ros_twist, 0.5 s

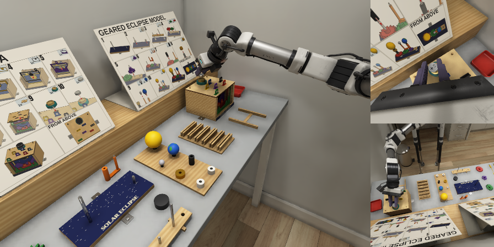R 953 -227 910, 69 -14 -71, -21 -98 -1, 23. Base. Camera 348 462 1260, 60 -58 -55, -71 -70 -4

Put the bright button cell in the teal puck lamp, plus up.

twist: {linear: {x: 0.001, y: -0.005, z: -0.009}, angular: {x: 0.00, y: 0.00, z: -0.02}}
gripper: {position: 0.021}
cmd_vel: {linear: {x: 0.000, y: 0.000}, angular: {z: 0.000}}
